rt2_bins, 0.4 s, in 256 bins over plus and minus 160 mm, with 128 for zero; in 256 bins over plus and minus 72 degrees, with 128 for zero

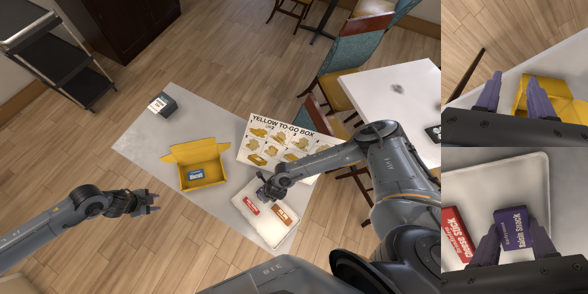R 211 -257 819, 0 0 -100, 35 -94 0, 45. L 343 230 953, -3 -26 -97, 99 -13 0, 40. Base. Head -20 69. Camera 212 -19 1704, 34 -13 -93, -35 -94 0

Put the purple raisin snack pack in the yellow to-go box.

0 137 136 192 128 128 124 145 128 128 128 128 128 128 146 128 128 128 128 128
